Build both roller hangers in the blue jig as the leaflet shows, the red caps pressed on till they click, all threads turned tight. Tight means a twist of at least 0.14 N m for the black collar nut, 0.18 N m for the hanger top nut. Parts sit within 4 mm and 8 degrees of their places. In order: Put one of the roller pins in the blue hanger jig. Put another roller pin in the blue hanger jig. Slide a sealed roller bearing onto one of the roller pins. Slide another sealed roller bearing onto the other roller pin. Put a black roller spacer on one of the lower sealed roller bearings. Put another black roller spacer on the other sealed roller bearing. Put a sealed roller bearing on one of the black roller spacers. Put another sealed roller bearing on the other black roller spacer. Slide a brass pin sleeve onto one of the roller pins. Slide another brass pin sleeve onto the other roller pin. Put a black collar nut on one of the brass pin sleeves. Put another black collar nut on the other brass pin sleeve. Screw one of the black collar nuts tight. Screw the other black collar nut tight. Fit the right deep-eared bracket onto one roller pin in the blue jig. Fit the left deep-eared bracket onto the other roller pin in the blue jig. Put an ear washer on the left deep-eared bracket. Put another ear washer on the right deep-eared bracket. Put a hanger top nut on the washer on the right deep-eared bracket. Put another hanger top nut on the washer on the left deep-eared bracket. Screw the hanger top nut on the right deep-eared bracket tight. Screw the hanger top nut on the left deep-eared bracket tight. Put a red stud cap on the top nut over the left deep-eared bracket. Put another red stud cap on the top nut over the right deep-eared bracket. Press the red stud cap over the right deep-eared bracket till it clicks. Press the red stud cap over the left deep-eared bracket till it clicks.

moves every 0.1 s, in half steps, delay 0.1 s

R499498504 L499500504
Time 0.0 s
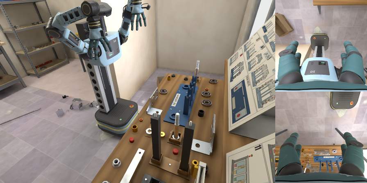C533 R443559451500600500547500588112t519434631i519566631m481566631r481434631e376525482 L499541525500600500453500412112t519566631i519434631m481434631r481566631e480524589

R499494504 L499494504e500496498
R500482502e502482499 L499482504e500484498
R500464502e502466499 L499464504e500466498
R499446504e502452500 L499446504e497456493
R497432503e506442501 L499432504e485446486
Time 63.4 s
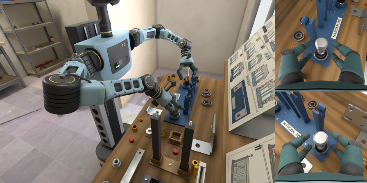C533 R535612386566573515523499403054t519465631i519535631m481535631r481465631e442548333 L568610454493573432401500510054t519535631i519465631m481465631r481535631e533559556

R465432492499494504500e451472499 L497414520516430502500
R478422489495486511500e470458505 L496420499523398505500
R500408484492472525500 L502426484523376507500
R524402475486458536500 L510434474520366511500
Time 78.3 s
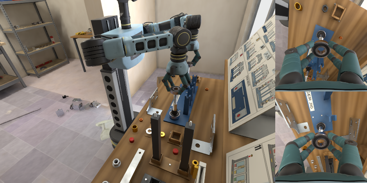C533 R534587386500600500580500440030t519477630i519523630m481525631r481474631e458536379 L568587453500600500599500488033t519524630i519476630m481475630r481525630e572542529

Li503527489m503527488r503473489
Li503527489m503527489r503473489
R499498504t499515495i500474490m500471488r500529488 Li503527489m503527489r503473489
Li503527489m503527489r503473489
Li503527489m503527489r503473489
Li503527489m503527489r503473489
Li503527489m503527489r503473489
Li503527489m503527489r503473489
R499496504 L499498504i503527489m503527489r503473489
Li503527489m503527489r503473489
Li503527489m503527489r503473489
Li503527489m503527489r503473489
L499498504i503527489m503527489r503473489
Ri501474489m501470487 Li503527489m503527489r503473489
Li503527489m503527489r503473489
R499502504 L499502504i503527489m503527489r503473489
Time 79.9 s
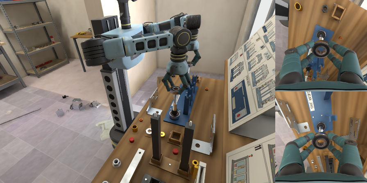C533 R534587386500600500580500440030t519477630i519523630m481525631r481474631e458536379 L568587453500600500599500488033t519524631i519476630m481475630r481525630e572542529

R499514504e502498500 L499512506i503527489m503527489r503473489
R499522504e502500500 L499520506i503527489m503527489r503473489
R499526504i501473489m501470487r501530487 L499524506i503527489m503527489r503473489
R499530504 L499530504i503527489m503527489r503473489
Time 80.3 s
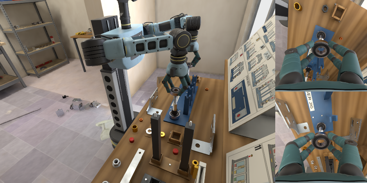C533 R534589386500600500580500440030t519477630i519523630m481525630r481474631e458536379 L568589453500600500599500488033t519524631i519476630m481475630r481525630e573542530

R499540504 L497542503i503526489m503527489r503473489
R499554504 L497554503i503526489m503527489r503473489
R499564504 L497566503i503526489m503527489r503473489
R498572501 L499572504i503527489m503527489r503472489
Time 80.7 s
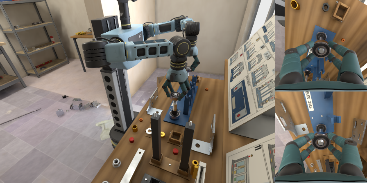C533 R534595386499600500580500440030t519477630i519523630m481525630r481474631e458537379 L568595453500600500599500488033t519524631i519476630m481475630r481525630e573545530

R497574503 L499574504500500500500i503527489m503527489r503472489
R497570503 L499570504i503527489m503527489r503473489
R499558504 L499558504i503526489m503527489r503473489
R499542504500500498500 L500542502i503526489m503527489r503473489
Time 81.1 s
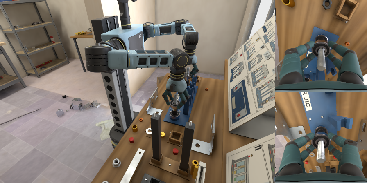C533 R534609386499600500580500440030t519477630i519523630m481525630r481474631e459541378 L568608453500600500599500488033t519524631i519476630m481475630r481525630e574551530

R500524502 Li503526490m503527489r503472489
Li503526490m503527489r503472489
Li504526490m503527489r503472489
Li504526489m504527489r504473489
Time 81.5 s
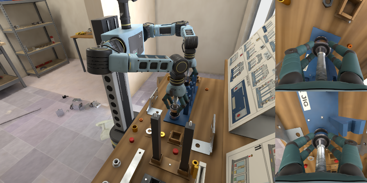C533 R534613386500600500580500440030t519477630i519523630m481525630r481474631e460543378 L568612453500600500599500488033t519524631i519476630m481475630r481525630e574553530

Li504526489m504527489r504473489
Rt499513496i501477491m501474489r501526490 L499500504t499487496i503523491m503523491r503476491
Rt500505499i500490497m500488497r500511497 Lt499494498i501510497m501510497r501490497
Rt500499500i500501500m500501500r500499500 Lt500501500i500499500m500499500r500501500
Rt500498500i500503500m500503500r500497500 Lt500503500i500497500m500497500r500503500
Rt500496500i500504500m500505500r500496500 Lt500504500i500496500m500496500r500504500
Rt500493500i500508500m500507500r500494500 Lt500507500i500493500m500493500r500507500
Rt499492500i500508500 Lt500506500i500493500
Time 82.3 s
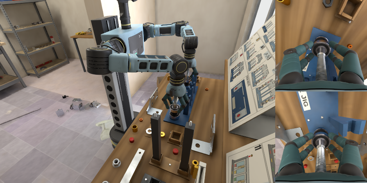C533 R534613386500600500580500440037t519473630i519527630m481529631r481471631e460543378 L568613454500600500599500488039t519528631i519472630m481472630r481529631e574553530

Rt499495501i500505501m500503500r500497500 Li500496501m500496501r500504501
L498498501
R499480504t500500501 L498484501
R497458503 L500464502
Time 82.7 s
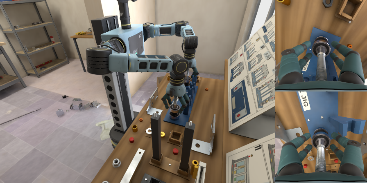C533 R534613386500600500580500440051t518466631i519533631m481533631r481467631e460543378 L568613453500600500599500488051t519533631i519467631m481466631r481534631e574553530

R497428503 L500440502r500499500
R498406501 L499420504
R494392501 L497406503
R486388499500504502500e488468507 L497400503
